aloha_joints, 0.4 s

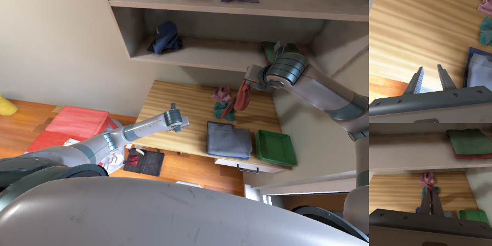R joints 66 44 -62 130 39 -98 80, 646 -212 1246, 70 -2 -72, -14 -98 -12, 5. L joints 29 27 -59 121 22 -101 89, 500 114 949, 34 1 -94, 40 -91 14, 45. Torso joints 931. Base. Head 10 58. Camera 124 11 1642, 52 9 -85, 17 -98 0
[0.503, 0.479, -1.027, 2.112, 0.379, -1.763, 1.561, 0.35, 1.154, 0.770, -1.084, 2.264, 0.682, -1.706, 1.404, 0.04, 0.931, 0.000, 0.000, 0.000, 0.174, 1.013]

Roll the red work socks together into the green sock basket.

[0.503, 0.479, -1.027, 2.113, 0.378, -1.763, 1.561, 0.35, 1.091, 0.653, -0.981, 2.252, 0.725, -1.688, 1.647, 0.02, 0.932, 0.000, 0.000, 0.000, 0.174, 1.013]
